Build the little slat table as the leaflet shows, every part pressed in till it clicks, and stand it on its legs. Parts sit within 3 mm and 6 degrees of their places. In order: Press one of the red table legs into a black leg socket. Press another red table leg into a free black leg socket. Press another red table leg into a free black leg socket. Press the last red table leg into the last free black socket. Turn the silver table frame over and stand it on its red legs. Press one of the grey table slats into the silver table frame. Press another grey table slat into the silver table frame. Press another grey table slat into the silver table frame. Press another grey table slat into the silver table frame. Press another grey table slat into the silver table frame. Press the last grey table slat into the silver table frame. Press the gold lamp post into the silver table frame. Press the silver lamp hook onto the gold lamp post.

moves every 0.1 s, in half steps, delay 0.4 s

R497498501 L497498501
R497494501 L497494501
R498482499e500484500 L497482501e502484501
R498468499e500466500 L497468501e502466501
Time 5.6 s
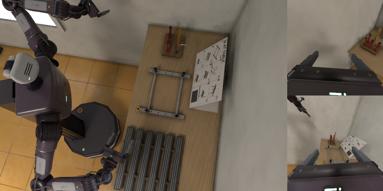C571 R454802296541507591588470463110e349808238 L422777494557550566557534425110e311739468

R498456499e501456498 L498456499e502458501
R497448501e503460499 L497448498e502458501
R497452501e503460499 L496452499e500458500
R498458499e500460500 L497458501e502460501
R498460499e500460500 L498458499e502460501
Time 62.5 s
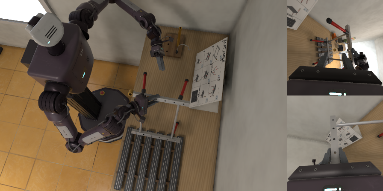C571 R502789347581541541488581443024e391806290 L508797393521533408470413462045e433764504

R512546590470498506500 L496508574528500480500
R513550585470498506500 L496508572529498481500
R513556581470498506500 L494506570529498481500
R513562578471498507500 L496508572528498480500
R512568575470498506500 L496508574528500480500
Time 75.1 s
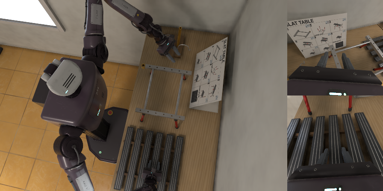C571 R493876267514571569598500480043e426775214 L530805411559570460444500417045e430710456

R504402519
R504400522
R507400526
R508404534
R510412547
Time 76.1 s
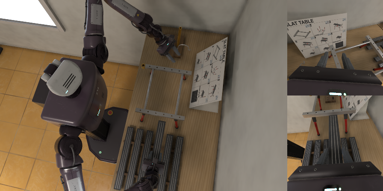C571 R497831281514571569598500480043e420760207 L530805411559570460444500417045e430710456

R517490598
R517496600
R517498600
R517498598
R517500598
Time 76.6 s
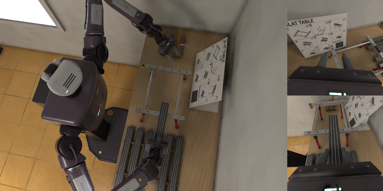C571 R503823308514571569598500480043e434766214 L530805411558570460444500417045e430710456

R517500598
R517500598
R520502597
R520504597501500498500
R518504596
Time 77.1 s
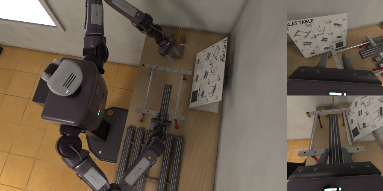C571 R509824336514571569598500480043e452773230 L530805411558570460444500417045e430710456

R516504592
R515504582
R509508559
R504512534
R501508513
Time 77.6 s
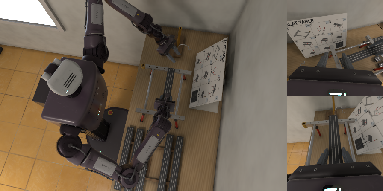C571 R515826364514571569598499480043e465775251 L530805411558570460444500417045e430710456

hold
hold
hold
hold
hold
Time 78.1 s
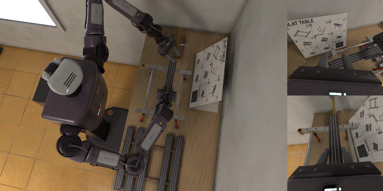C571 R517828373515570569598499480043e468776260 L530805411559570460444500417045e430710456

hold
R495496497
hold
hold
hold
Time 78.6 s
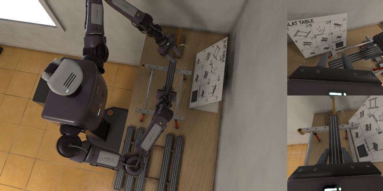C571 R517828373515570569598499480043e468776260 L530805411559570460444500417045e430710456

hold
R499508497
R499516494499500502500
R499516494
R498512496
R497506501
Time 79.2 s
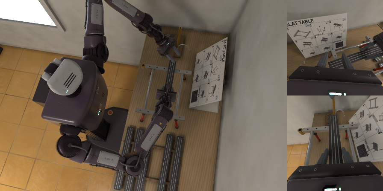C571 R517828373515570569598499480043e468776260 L530805411558570460444500417045e430710456

R496502502
R497500501
R497500498500500500514
R497498498500500500508
hold
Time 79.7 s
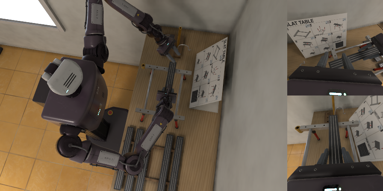C571 R517832373514571569598500480043e468777261 L530805411558570460444500417045e430710456

hold
hold
hold
hold
R499494497
R499488497501500498473
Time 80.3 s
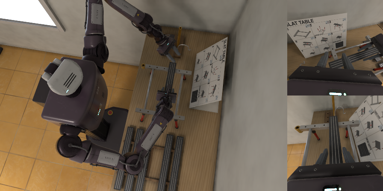C571 R517832373514571569598500480051e468777261 L530805411558570460444500417045e430710456

R497490498
R497496498500500500500
hold
hold
R497504498
R497510498
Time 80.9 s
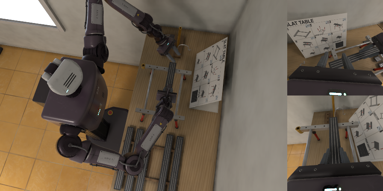C571 R517831373515571569598499480024e468776260 L530805411558570460444500417045e430710456

R497512498
R497510501
hold
R497504498
hold
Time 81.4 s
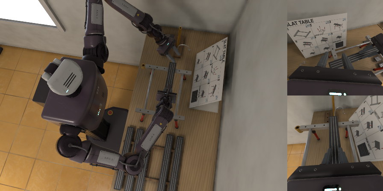C571 R517833373514571569598500480024e467777261 L530805411558570460444500417045e430710456

hold
R495482497
R492460490500500500510
R484448466
R471454435501500498522
R464464414
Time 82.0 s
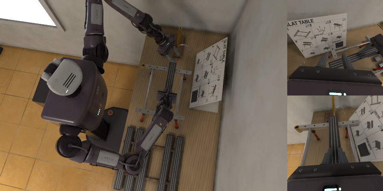C571 R517832372514571569598500480024e467777260 L530805411558570460444500417045e430710456

R460478404500500500511
R462492402
R462504405502498501503
R462514405
R462522405
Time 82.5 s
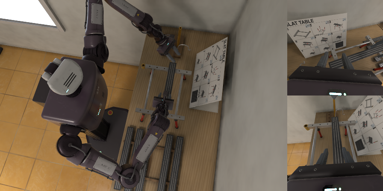C571 R510821355515570569598499479052e461774242 L530805411559570460444500417045e430710456

R464528406
R464534406
R463538408
R463540411500500500504
R465542412
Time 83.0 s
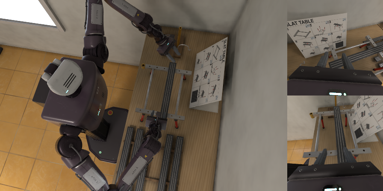C571 R500826329515570570598499480055e443772221 L530805411558570460444500417045e430710456

R465542412
R467546413
R467550413502500501497
R467552416
R468554419
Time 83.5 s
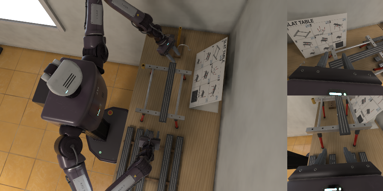C571 R490837304515570570598499480059e423767210 L530805411558570460444500417045e430710456

R468558421500500500507
R469560424
R471560428
R474558437501500498500
R482550459
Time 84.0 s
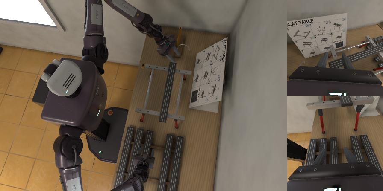C571 R482852281514569571598500480056e412764206 L530805411559570460444500417045e430710456

R490538479
R496522492
hold
hold
hold
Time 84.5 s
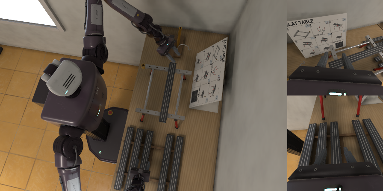C571 R476867266515569571598500480056e410766207 L530805411559570460444500417045e430710456

R502514511
R506530523499502502500
R504536519
R502532508500500500460
R501518503500500500460
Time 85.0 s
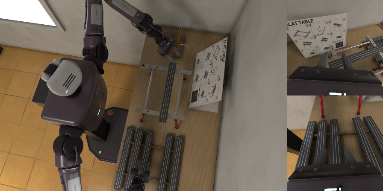C571 R476868266515569571598499480056e411766207 L530805411559570460444500417045e430710456

R497506501500500500460
hold
R497500501
hold
hold
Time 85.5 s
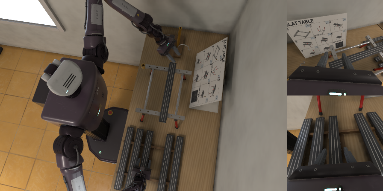C571 R478876270514569571598501479056e415772210 L530805411558570460444500417045e430710456

R498498499500500500460
R498498499498500499490
R498498499498500499490
R498500499500500500490
hold
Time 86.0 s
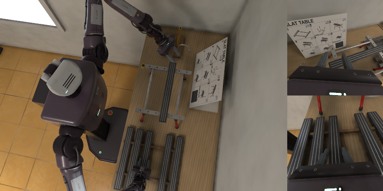C571 R477876270514569571598501480043e415772210 L530805411559570460444500417045e430710456

hold
hold
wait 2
R497476501
R496452502
R500430507
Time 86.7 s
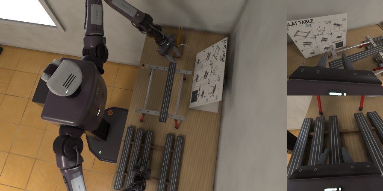C571 R478876270514569571598501480043e415772210 L530805411559570460444500417045e430710456

R503412514
R502402518
R503400524
R504402527
R505404532
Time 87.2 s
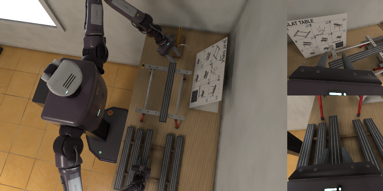C571 R478861272515570570598500479043e410765207 L530805411559570460444500417045e430710456

R511410545
R514422562
R516440578
R519456587e549520509
R522474594e565526514
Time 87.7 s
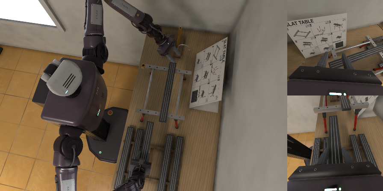C571 R480835280515570570598500479043e406756204 L530805411559570460444500417045e430710456

R521486598e573540524
R521496598e574546533
R521500598e577542539
R521500598501500498500
R521500598
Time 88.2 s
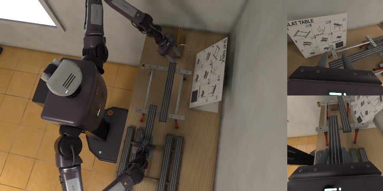C571 R486824305514569571598501480043e420762208 L530805411558570460444500417045e430710456

R522500596
R522500596
R524500598
R525500596
R523500595
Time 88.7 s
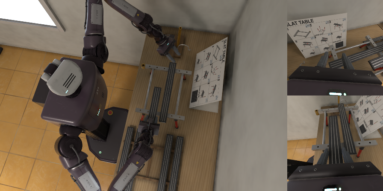C571 R493825333514569571598500480043e441773221 L530805411558570460444500417045e430710456

R525500593
R522498589
R521500581
R515506558
R508512534
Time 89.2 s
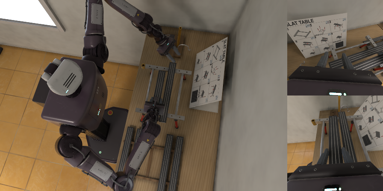C571 R501826361514569571598500480043e459779243 L530805411558570460444500417045e430710456

R503508514
hold
hold
hold
R498508496
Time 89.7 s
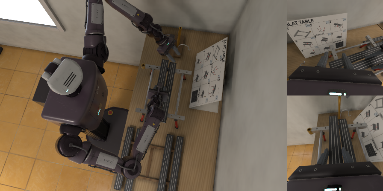C571 R505828375514569571598500480043e464779256 L530805411558570460444500417045e430710456

R499518497
R499518497
R499510497
R498504499
R497502501
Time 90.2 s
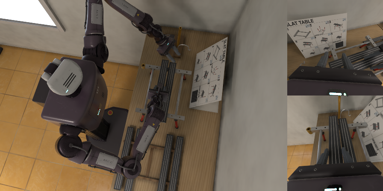C571 R505830375514569571598500480043e464780257 L530805411559570460444500417045e430710456

hold
R497500498500500500514
R497500498500500500508
hold
hold
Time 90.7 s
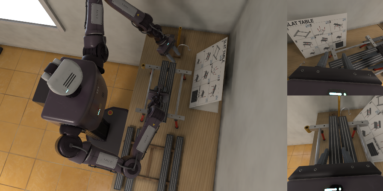C571 R505832375515569571598500480043e464781257 L530805411558570460444500417045e430710456

hold
hold
R497498498
R497492498
R498488496500500500473
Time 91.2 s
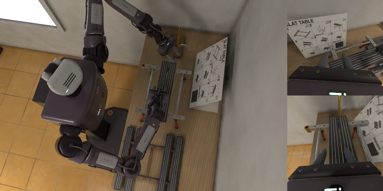C571 R505832375515569571598500480051e464781257 L530805411558570460444500417045e430710456

hold
R498496499
hold
hold
R497504498
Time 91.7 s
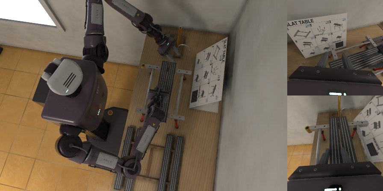C571 R505831375514569571598500480024e464780257 L530805411559570460444500417045e430710456

R497510498
R497512498
R497510498
R497508498
hold
hold
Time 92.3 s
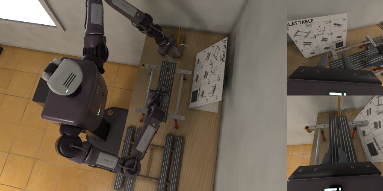C571 R505832375515569571598500480024e464781257 L530805411558570460444500417045e430710456

R496484495
R495462489500500500511
R496446466
R495446435498500499523
R495460410
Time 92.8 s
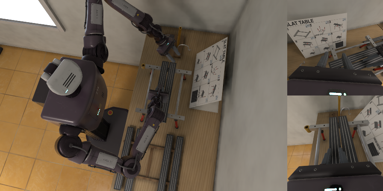C571 R505832375514569571598500480024e464781257 L530805411558570460444500417045e430710456

R495476398499500502515
R499492393
R500506395
R501518397498498499500
R501524397498498499503
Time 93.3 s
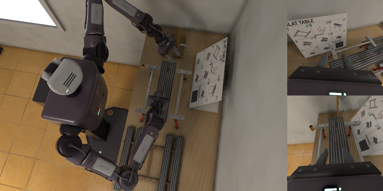C571 R504820356515570570598500479053e460775241 L530805411559570460444500417045e430710456

R501528400
R501532400499500502500
R503536401
R503540401
R503542401
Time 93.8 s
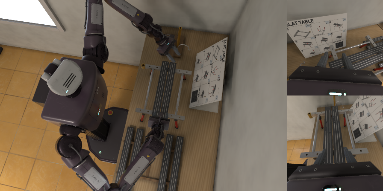C571 R505825328515570570598500480056e445771223 L530805411559570460444500417045e430710456

R502542403497500501500
R503544406
R504548407
R503554408
R502556410
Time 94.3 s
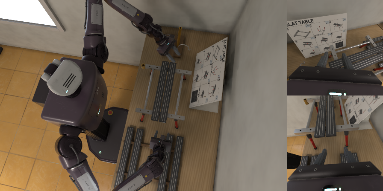C571 R507836303514571569598500480056e436769216 L530805411559570460444500417045e430710456

R503558413497500501500
R502562417
R502560425
R500556431498502499500
R500548452
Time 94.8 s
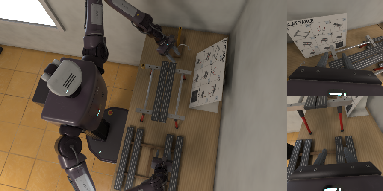C571 R508852275514572568598500480056e431768213 L530805411559570460444500417045e430710456

R499538476
R498522492
hold
hold
hold
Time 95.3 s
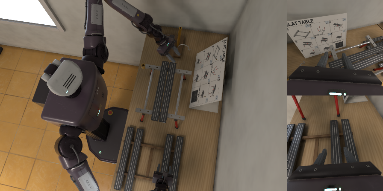C571 R509867260514572568598500480056e435772217 L530805411559570460444500417045e430710456

R501516513e518502509
R504532522e529508517
R505536518e530510520
R501532510499500502460e524508518
R498518503499500502460e516504513
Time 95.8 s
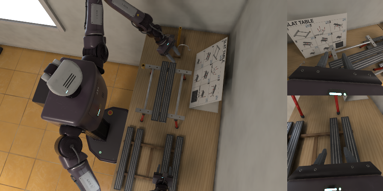C571 R509869261514572568598500479056e437772218 L530805411559570460444500417045e430710456

R497506501500500500460e507500507
R497500498
R496500499498500499460
R498498499498500499490
R498498499500500500490
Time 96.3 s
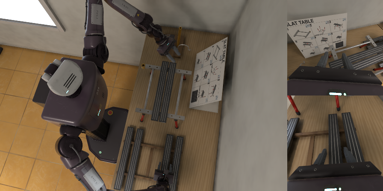C571 R510876264514573567598501480056e441774221 L530805411558570460444500417045e430710456

R498500499500500500490
hold
R497498501
hold
hold
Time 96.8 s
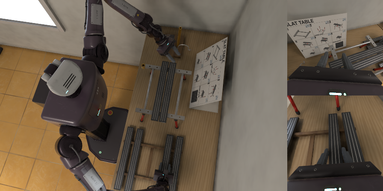C571 R510876263514573567598500480043e441773221 L530805411559570460444500417045e430710456

hold
R497478501
R497452501
R499428504
R501412513
R505400518
R507398522
R508400527
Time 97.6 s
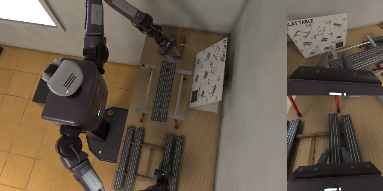C571 R510869264514573567598500479043e438768217 L530805411558570460444500417045e430710456

R508404532
R510410547
R511422563
R510438579
R512454590
